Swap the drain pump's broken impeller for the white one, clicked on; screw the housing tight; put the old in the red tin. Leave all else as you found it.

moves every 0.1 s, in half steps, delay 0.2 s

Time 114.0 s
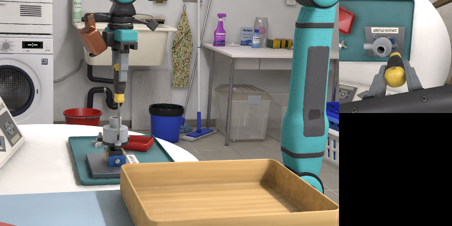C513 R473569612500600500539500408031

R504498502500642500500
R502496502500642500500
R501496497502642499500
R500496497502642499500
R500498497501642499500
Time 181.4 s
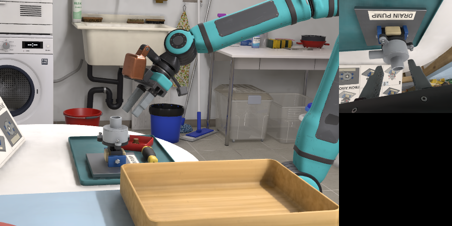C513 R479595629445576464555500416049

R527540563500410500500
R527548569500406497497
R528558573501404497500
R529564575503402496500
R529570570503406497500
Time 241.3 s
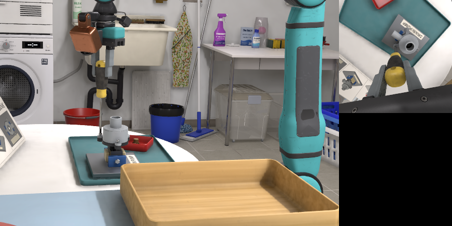C513 R460570628500600500578500438031

R502504501498646499500
R502504501498646499500
R502504499500646500500
R500504500500644498500
R500504496502644498500
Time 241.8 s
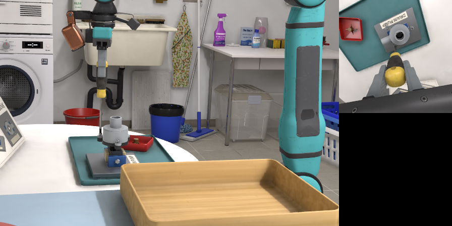C513 R459570628500600500488500401031

R502504499500644500500
R502504499500646500500
R503504500500646500500
R501504498500646500500
R499504497501644498500
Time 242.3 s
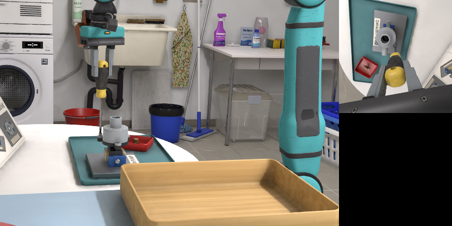C513 R459570628499600500414500449031

R498504500500644498500
R502504502498644500500
R503504504498646500500
R503502503498646501500
R499498503499618498500
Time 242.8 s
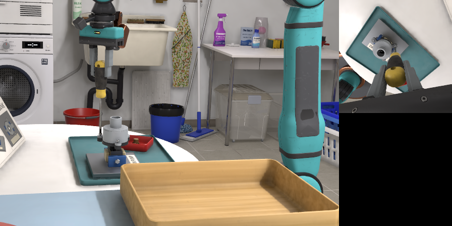C513 R459570628500600500416499554031

R497490500500574497500
R503488500500506500500
R504488498500438500500
R507492499499390502500
R504494498500366500500
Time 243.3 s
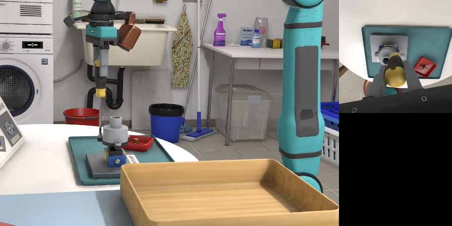C513 R459569628501600500448500586031

R501496499500360500500
R502496499500358500500
R502498499500358500500
R502498500500358500500
R506498500500358502500
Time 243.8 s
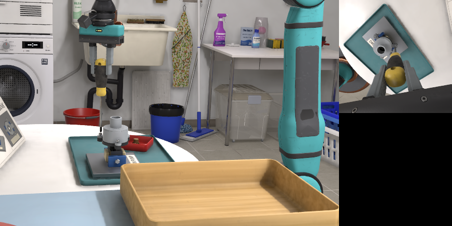C513 R459568628501600500400501499031

R506496501500358502500
R506496502499358502500
R504496501500356500500
R504498502500356500500
R503498501500356500500
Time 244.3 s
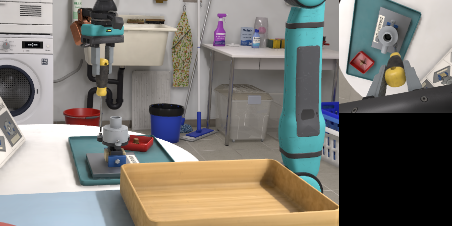C513 R460568628500600500439500421031

R501498502499358498500
R498498500500358498500
R502498502500358500500
R501496502498358499500
R503496504498358499500
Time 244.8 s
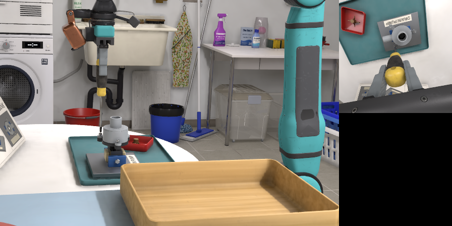C513 R459568628500600501535500406031

R500496503498356499500
R501498502500356500500
R502498499500356500500
R502498499500358500500
R502498500500358500500
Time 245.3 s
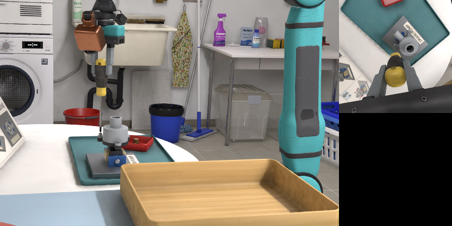C513 R459568628500600500598500480031

R502496500500378500500
R502496501500420500500
hold
hold
R502498501500496500500
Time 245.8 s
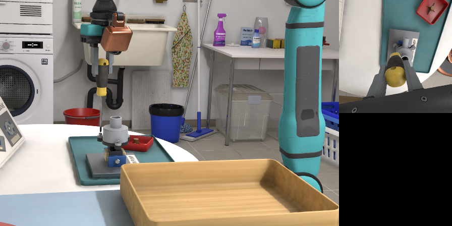C513 R459568628500600500580500560031

hold
hold
hold
R501506498
R501512498500508500500
R503512500500544500500
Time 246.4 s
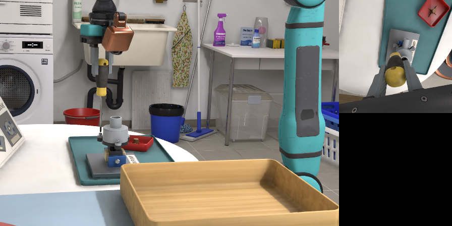C513 R459569629500600500579500562031

R502506501500588500500
R503504499500622500500
R503504499500638500500
R504504501500642500500
R504504500500644500500
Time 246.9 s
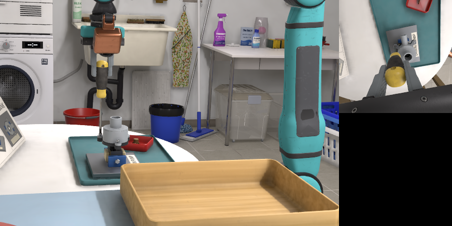C513 R459570628500600500598500519031

R504504500500644500500
R503504497502644499500
R502504496502644499500
R504504499500644500500
R503504500500644500500
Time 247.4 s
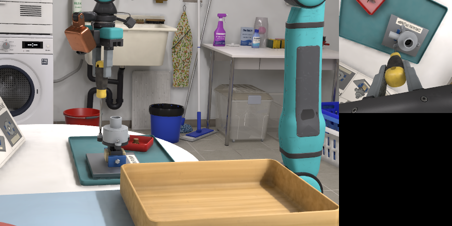C513 R460570628500600500568500427031

R503504499500644500500
R499504498500644498500
R500504498500644498500
R500504500500644498500
R502504499500644500500
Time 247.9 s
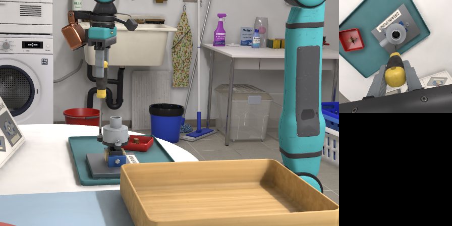C513 R459570628500600501465501406031

R502504499500644500500
R501504499500644500500
R501504498500644500500
R499504502498646499500
R500504502498646500500
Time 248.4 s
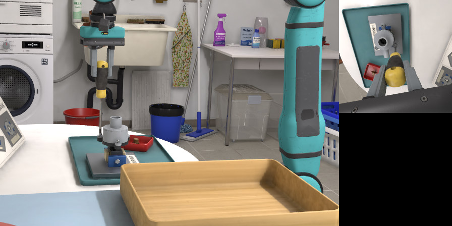C513 R459570628500600501402500480031

R500504502498644500500
R500502500500644500500
R502502499500640500500
R502496499500608500500
R503490500
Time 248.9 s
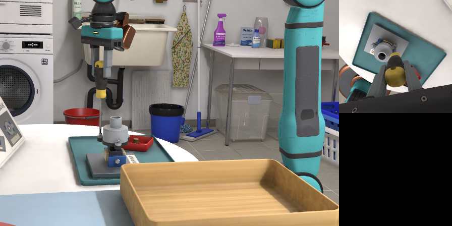C513 R459570628500600501425499566031

R503488502497490501500
R503488499498428499500
R502492501498384499500
R503496500500366500500
R501496499500360500500
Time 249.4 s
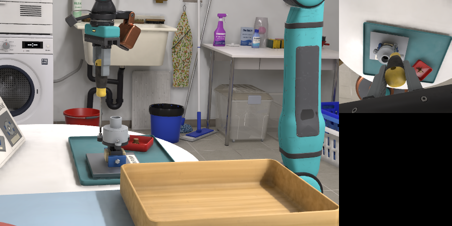C513 R459569628500600500434500575031

R502496499500358500500
R502496499500358500500
R504498499500358500500
R506498502498358502500
R506498500500356502500
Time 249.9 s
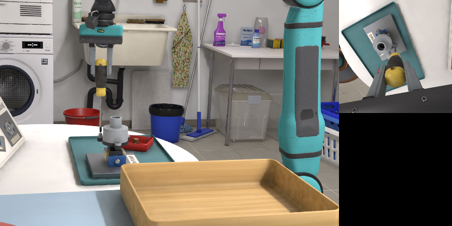C513 R459568628501600501403501476031

R506496501499356502500
R503496500500356500500
R504496502500358500500
R504498503500358500500
R503498501500358500500
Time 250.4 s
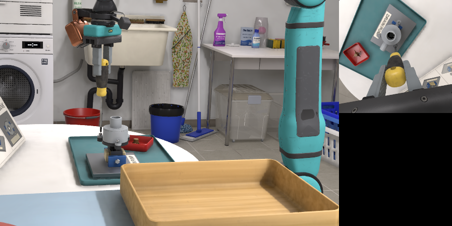C513 R460568628500600500460500408031

R502498502500358500500
R502498504498358500500
R501498504498358499500
R501496503498356499500
R502496501500356500500
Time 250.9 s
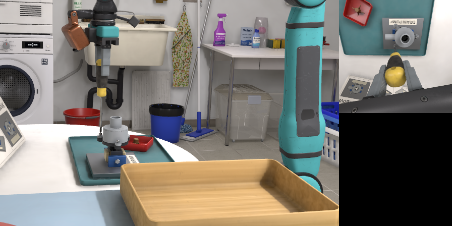C513 R460569628500600500556500417031

R500496500500356500500
R501498502500358500500
R500498500500358500500
R500498500500358500500
R498502500500386498500
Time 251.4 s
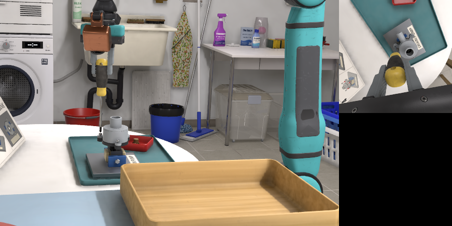C513 R459568629500600500600500504031

R500510500501428498500
R500512500501496498500
R504508498502562501500
R506504499502610501500
R505504499502634501500
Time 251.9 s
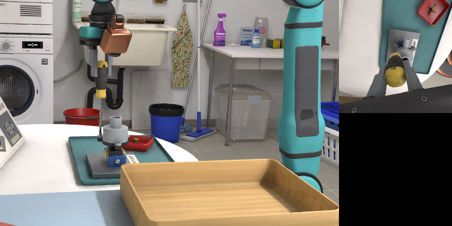C513 R459570629501600500583499556031

R504504501500642500500
R504504501500644500500
R504504500500644500500
R504504499500644500500
R504504500500646500500
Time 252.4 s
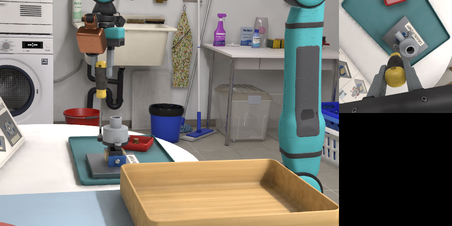C513 R459570628500600500594500467031

R504504499500646500500
R500504497501646499500
R501504498501644498500
R501504498501644498500
R502504500500644500500
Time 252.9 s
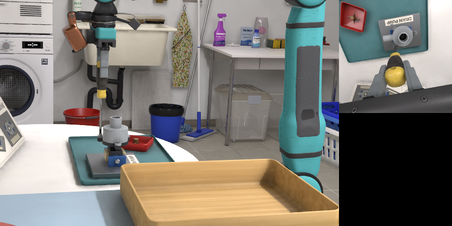C513 R460570628500600500522500402031

R504504500500646500500
R501504496502646499500
R501504497502646499500
R500504497502644499500
R500504503498644499500
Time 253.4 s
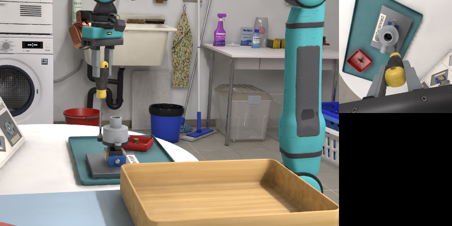C513 R459570628500600500429500430031

R501504503498644499500
R501504502498646499500
R500502500500646498500
R500502502500646498500
R501502502499644498500
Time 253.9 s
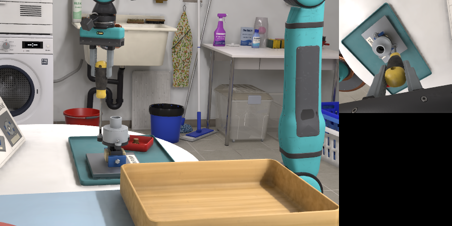C513 R459570628500600500403500523031

R503502501500624500500
R503502500500582500500
hold
hold
hold
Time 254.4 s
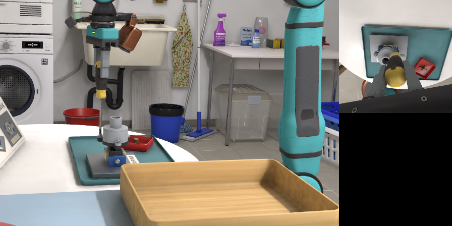C513 R459570628500600500453500588031

hold
R503496499
R503490499500494500500
R503488499500456500500
R504488497500412500500
R502492501498378499500
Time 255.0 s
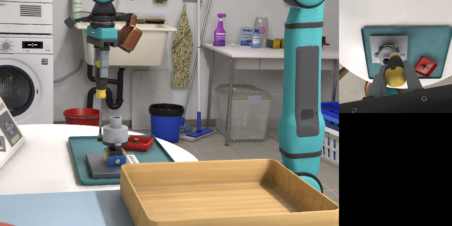C513 R459570628500600500453500588031

R503496500500364500500
R503498500500358500500
R502498499500358500500
R502496499500356500500
R502496500500358500500
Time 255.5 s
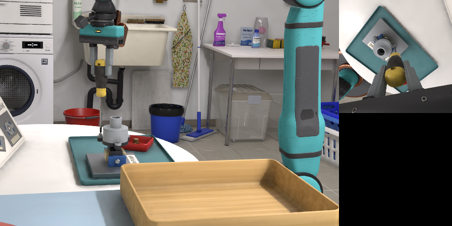C513 R459569628500600500402500522031

R506496501500358502500
R506498500499358502500
R503498499500356500500
R503498500500356500500
R503498500500356500500
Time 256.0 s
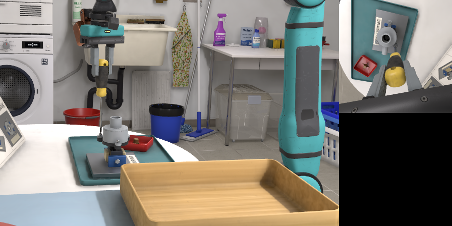C513 R460569628500600500437500422031

R504496504498358501500
R504496505498358501500
R504496502500358500500
R502498500500358500500
R502498501500358500500
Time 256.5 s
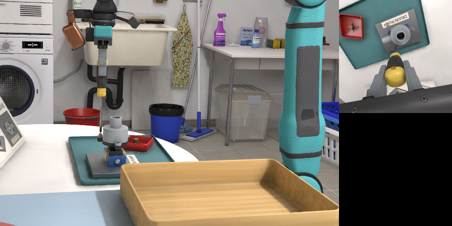C513 R460569628500600500523500403031

R501498503498356499500
R500498503499356499500
R501496502500356500500
R500496500500358500500
R500496500500358500500
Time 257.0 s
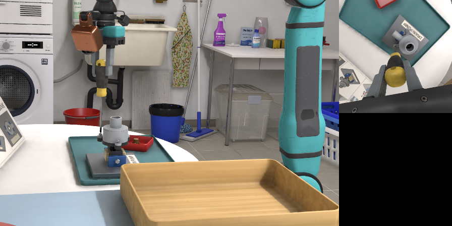C513 R460569629500600500595500469031

R498498500500360498500
R498504500500394498500
R500512500
R503512499500512500500
R504508498502572501500
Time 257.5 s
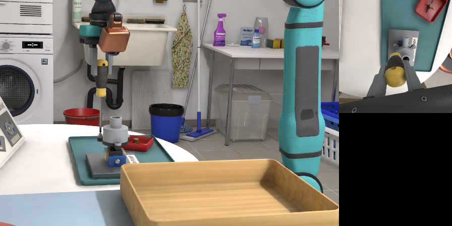C513 R459569629501600500581499559031

R506506499502616501500
R504504500500636500500
R504504499500642500500
R504504499500644500500
R504504500500646500500
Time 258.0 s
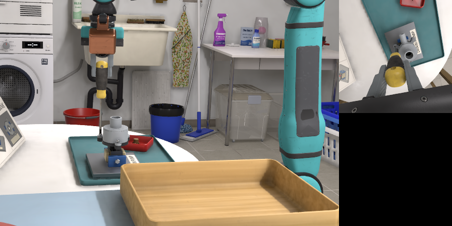C513 R459570628500600500600500493031

R504504499500646500500
R502504499500646500500
R503504497500644500500
R504504498500644500500
R503504499500644500500
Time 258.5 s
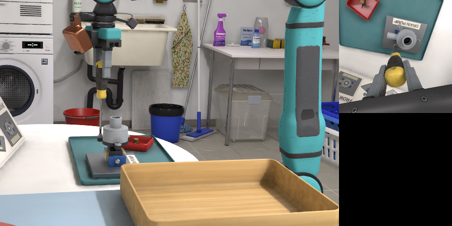C513 R459570628500600500555500417031

R502504499500646500500
R498504498500646498500
R500504500500646498500
R502504499500644500500
R502504499500644500500
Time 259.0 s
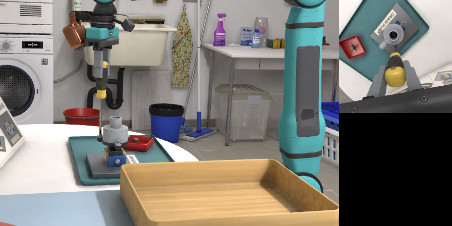C513 R459570628500600500450500414031

R503504500500644500500
R498504499501646498500
R498504499501646498500
R498504500500646498500
R502504500500644500500
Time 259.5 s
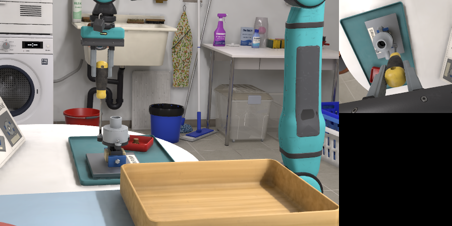C513 R459570628500600501400500497031

R500504502500644500500
R501504502500644500500
R503498501500618500500
R503492500500574500500
R503488500500506500500
